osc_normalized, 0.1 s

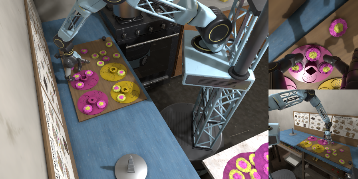R 813 44 38, -1 -4 -100, -15 -99 4, 56, tips 0 -41 164, 30 122 159, 0 39 166, -30 122 159. Base. Camera 294 915 947, 11 -66 -75, -99 -15 -1

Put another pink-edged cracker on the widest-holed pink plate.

[0.057, -0.062, 0.053, 0.001, -0.001, -0.014, 0.26, 0.000, 0.000, 0.000, 0.000, 0.007, -0.007, 0.000, 0.000, 0.000, 0.000, 0.010, -0.010, 0.000, 0.000, 0.000]
